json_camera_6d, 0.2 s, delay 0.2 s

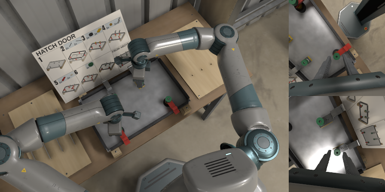R -19 -74 1183, 0 37 93, 7 -93 37, 46. L -111 133 1084, 0 37 93, 7 93 -37, 46. Base. Camera 1169, 0 -37 -93
{"right": {"position": [-0.019, -0.074, 1.183], "rotation": [-0.998, -0.062, 0.029, 0.068, -0.928, 0.367], "gripper": 0.046}, "left": {"position": [-0.111, 0.133, 1.084], "rotation": [0.998, -0.061, 0.028, 0.067, 0.927, -0.368], "gripper": 0.046}, "base": [0.000, 0.000, 0.000]}

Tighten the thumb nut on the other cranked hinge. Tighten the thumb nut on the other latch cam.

{"right": {"position": [-0.019, -0.068, 1.199], "rotation": [-0.998, -0.065, 0.022, 0.068, -0.924, 0.376], "gripper": 0.046}, "left": {"position": [-0.111, 0.139, 1.101], "rotation": [0.998, -0.064, 0.019, 0.067, 0.927, -0.370], "gripper": 0.046}, "base": [0.000, 0.000, 0.000]}
